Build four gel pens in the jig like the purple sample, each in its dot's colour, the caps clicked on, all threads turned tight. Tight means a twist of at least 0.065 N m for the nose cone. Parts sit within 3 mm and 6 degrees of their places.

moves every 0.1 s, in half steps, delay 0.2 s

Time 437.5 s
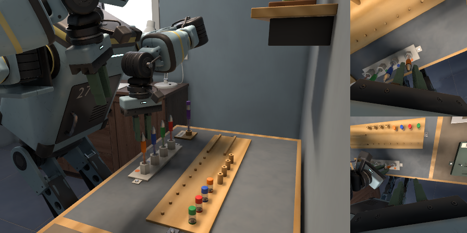C518 R457540398510597522484523404026e391517349 L472581440500600501416501446021e513506502

L500498500500388500500e493484497
L500500500500386500500
L500500500500390500500e492478498
L500500500500410500500
L500500500500436500500
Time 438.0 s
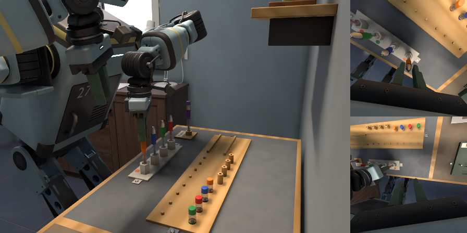C518 R457540398510597522484523404026e391517349 L472581440501600501507501400021e511502501

L500500500500466500500
hold
hold
L499500498498524501479
L500500500498552501500
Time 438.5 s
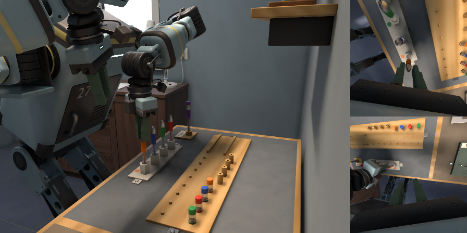C518 R457540398510597522484523404026e391517349 L472581440500600501555501416021e510499501

L500500500500580500500e503508501
L500500500500596500500
L500500500500578500500
L500500500500552500500
L500500500500540500500
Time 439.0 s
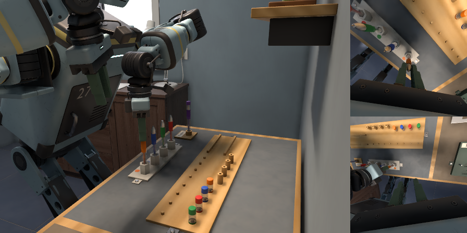C518 R457540398509597522484523404026e391517349 L472581440500600501502501400013e511501501

L500500500500538500500
L500500500499538498500
L500500500499542498500e499500498
L500500500500568500500
L500500500500598500500e503510501
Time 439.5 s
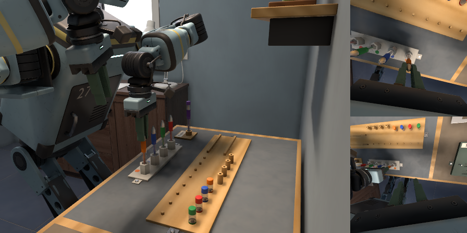C518 R457540398510597522484523404026e391517349 L472581440500600501460501408013e512504502

L500502500500610500500
L500500500500606500500
L502500499500580500500e504510502
L502500499500552500500
L500500500500540500500
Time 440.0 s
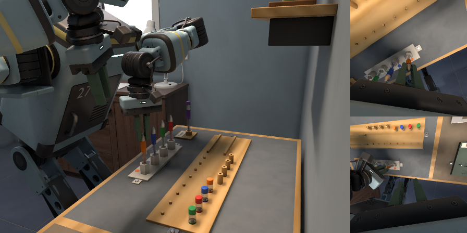C518 R457540398509597522484523404026e391517349 L472581440500600501405500470013e513507502

L500500500500538500500
L500500500500538500500
L500500500500542500500e500500500
L500500500500568500500
L500500500500592500500e499504498
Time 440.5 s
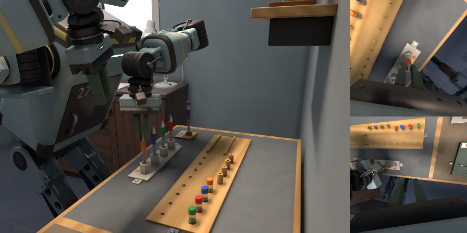C518 R457540398510597522484523404026e391517349 L472581440500600501401500513013e513509502

L500500500500578500500
L500500500500552500500
L500502500500540500500
L500500500500538500500
L500500500500538500500
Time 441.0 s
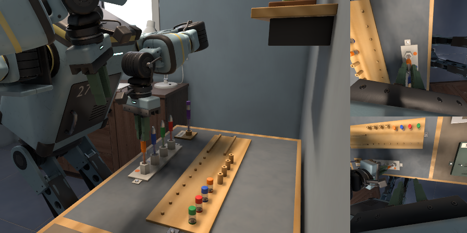C518 R457540398509597522484523404026e391516349 L472581440500600501428499570013e514510502

L500500500500542500500
L500500500500568500500e500500500
L500500500500596500500
L500500500500610500500
L500500500498614501500e504510502
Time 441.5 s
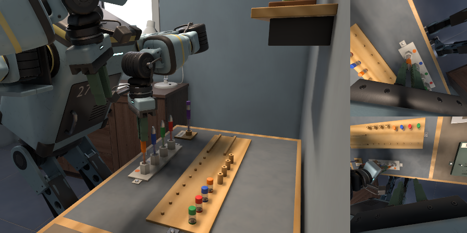C518 R457540398509597522484523404026e391516349 L472581440500600501467499595013e514511502

L500500500500612500500
L500500500500608500500e500502500
L500500500500582500500
L500500500500554500500
L500502500500540500500
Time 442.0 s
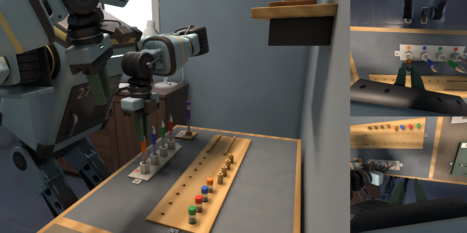C518 R457540398510597522484523404026e391517349 L472581440500600501566499576013e514513503

L500500500500536500500
L500500500500536500500
L500500500500542500500
L500500500500568500500
L500500500500590500500e499498498
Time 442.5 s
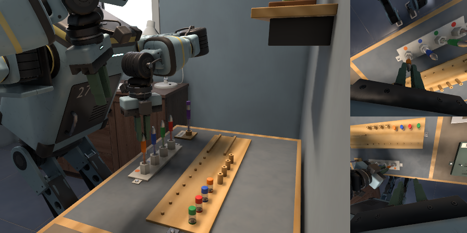C518 R457540398509597522484523404026e391517349 L472581440500600501591499541013e514514503

L500500500500472500500
hold
hold
hold
hold
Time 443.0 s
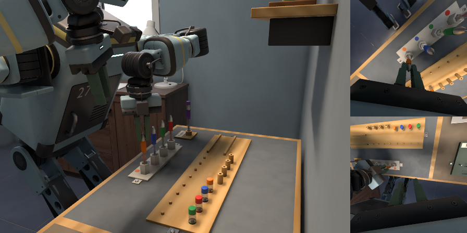C518 R457540398510597522484523404026e391517349 L472581440500600501596499527012e515515503

L500500500500512500500
L500500500500522500500
L500500500500526500500
L500500500500526500500
L500500500500524500500
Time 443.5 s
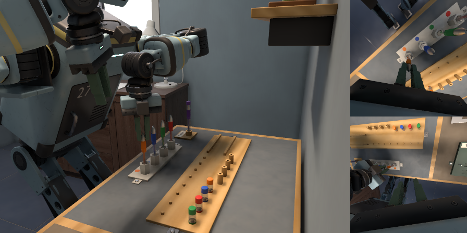C518 R457540398510597522484523404026e391517349 L472581440500600501598499522012e515515503

L500500500500524500500
hold
L500500500500504500500
hold
hold
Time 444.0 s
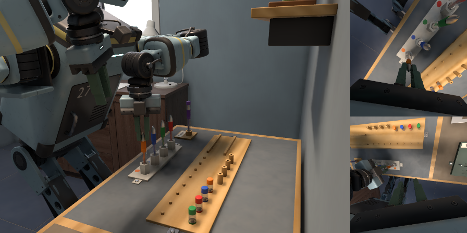C518 R457540398510597522484523404026e391517349 L472581440500600501600500502012e515516503

L500500500500512500500
L500500500500524500500
L500500500500528500500
L500500500500528500500
L500500500500528500500
L500500500500526500500
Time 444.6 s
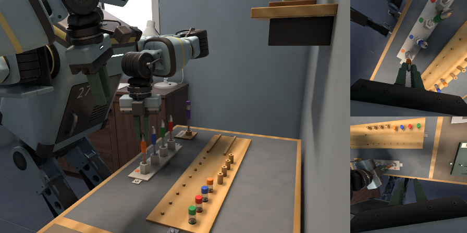C518 R457540398510597522484523404026e391517349 L472581440500600501599500487012e515516503

L500500500500516500500
hold
hold
L500500500500500500514
hold
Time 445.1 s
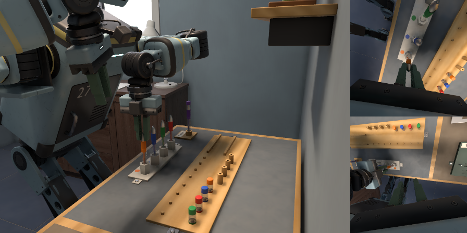C518 R457540398510597522484523404026e391517349 L472581440500600501595500470012e515517503

hold
hold
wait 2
L500478500e497480499
R502502499 L500454500500498500500
R517512494 L503434505500486500500
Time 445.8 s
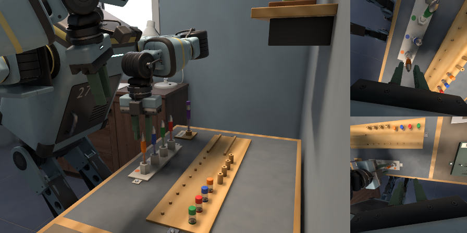C518 R457540398510597522484523404026e391517349 L472581440500600501595500470026e515517503

R535524488498502501500 L505424511498470501500
R556536480495504503500 L510426520497452502500
R573548474493508504500 L515438528498438504500e511454538
R581558472493510507500 L517450532498432504500
R580560470490512506500e569516509 L516458535498432504500
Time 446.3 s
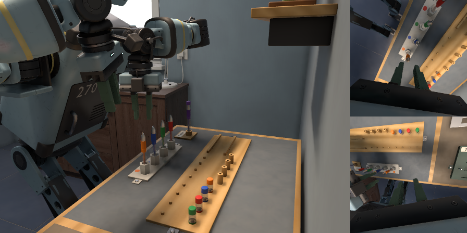C518 R464544395509598520482522404026e396518349 L473564442500600499600500492026e516507507

R579564468487514506500e563512511 L517464536498432504500
R577568469487514506500 L520470537498430504500
R574572471488514507500 L518478538499430505500
R569576474487514506500 L520480537499430505500
R563582476487512506500 L518482538500430507500e508478551
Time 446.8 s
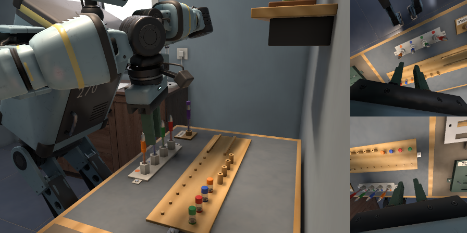C518 R486562387504599511470511405026e415524352 L478552452498600495584504555026e520497520

R553588479490510503500 L518482538500430507500e504474553
R539590483493508500500 L517484536500430507500e504480553
R528588488496506500500 L517488536500430507500e504486553
R516568492 L517490536501430509500e503486555
R508546498497500499500 L520490537499430510500e500486558
